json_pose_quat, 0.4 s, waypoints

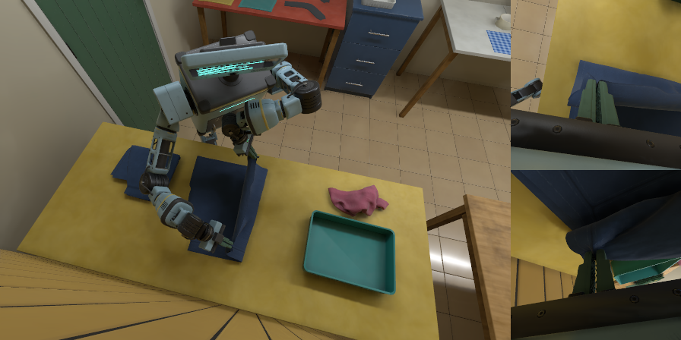R 632 -288 103, 45 46 -77, -64 77 9, 4. L 354 -20 198, 31 34 -88, 73 -68 -1, 3. Base. Camera 845 -313 1126, -40 25 -88, 49 87 3
{"right": {"position": [0.632, -0.288, 0.103], "rotation": [0.304, -0.307, 0.889, 0.153], "gripper": 0.004}, "left": {"position": [0.354, -0.020, 0.198], "rotation": [0.098, -0.891, -0.386, -0.219], "gripper": 0.003}, "base": [0.000, 0.000, 0.000]}

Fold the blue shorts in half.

{"right": {"position": [0.632, -0.287, 0.104], "rotation": [0.304, -0.307, 0.889, 0.152], "gripper": 0.000}, "left": {"position": [0.354, -0.019, 0.197], "gripper": 0.000}, "base": [-0.058, -0.061, -0.002]}
